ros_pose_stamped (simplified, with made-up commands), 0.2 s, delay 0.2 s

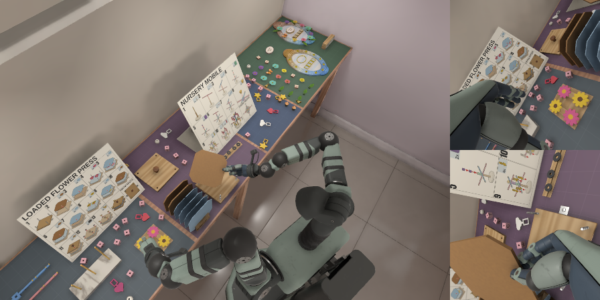R 524 -26 181, 53 85 3, 44 -25 -86, 0, tips 12 33 104, 19 45 106, 4 45 105, -9 36 47. L 373 420 275, 0 0 -100, -100 0 0, 81, tips 13 10 103, 18 -89 104, 3 -90 105, -11 -90 102. Base. Camera 29 432 1407, 40 -36 -84, -62 -78 4
right_pose: {position: {x: 0.5236, y: -0.0264, z: 0.1813}, orientation: {x: -0.697, y: 0.012, z: -0.372, w: 0.613}}
right_gripper: {position: 0.0000}
right_thumb: {thumb_x: 0.0119, thumb_y: 0.0326, thumb_z: 0.1043}
right_index: {index_x: 0.0187, index_y: 0.0446, index_z: 0.1057}
right_middle: {middle_x: 0.0045, middle_y: 0.0454, middle_z: 0.1050}
right_ring: {ring_x: -0.0086, ring_y: 0.0359, ring_z: 0.0469}
left_pose: {position: {x: 0.3730, y: 0.4201, z: 0.2746}, orientation: {x: 0.707, y: -0.707, z: 0.000, w: 0.001}}
left_gripper: {position: 0.0806}
left_thumb: {thumb_x: 0.0126, thumb_y: 0.0103, thumb_z: 0.1033}
left_index: {index_x: 0.0177, index_y: -0.0890, index_z: 0.1043}
left_middle: {middle_x: 0.0034, middle_y: -0.0895, middle_z: 0.1053}
left_ring: {ring_x: -0.0105, ring_y: -0.0901, ring_z: 0.1021}
base: {forward: 0.0000, left: 0.0000, turn_left: 0.000}

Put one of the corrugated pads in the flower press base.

right_pose: {position: {x: 0.4969, y: -0.0429, z: 0.1384}, orientation: {x: -0.682, y: 0.225, z: -0.332, w: 0.611}}
right_thumb: {thumb_x: 0.0147, thumb_y: 0.0523, thumb_z: 0.0958}
right_index: {index_x: 0.0177, index_y: 0.0339, index_z: 0.1013}
right_middle: {middle_x: 0.0043, middle_y: 0.0373, middle_z: 0.1010}
right_ring: {ring_x: -0.0085, ring_y: 0.0355, ring_z: 0.0472}
left_pose: {position: {x: 0.3730, y: 0.4200, z: 0.2746}, orientation: {x: 0.707, y: -0.707, z: 0.000, w: 0.001}}
base: {forward: 0.0000, left: -0.0001, turn_left: 0.000}
